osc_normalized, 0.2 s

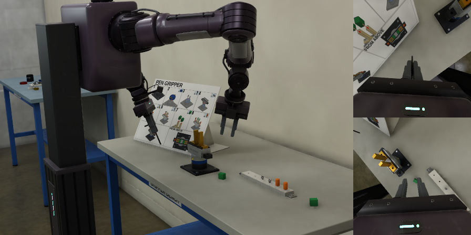R 420 -150 164, 0 35 -94, 78 -59 -22, 26. L 321 235 110, 25 -23 -94, -65 -76 1, 5. Base. Camera -551 -1636 621, 45 86 -22, 88 -47 -5

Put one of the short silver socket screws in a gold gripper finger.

[0.094, -0.195, -0.076, -0.118, 0.092, -0.295, 0.53, 0.000, 0.000, 0.000, 0.000, 0.000, 0.000, 0.99, 0.000, 0.000, 0.000]
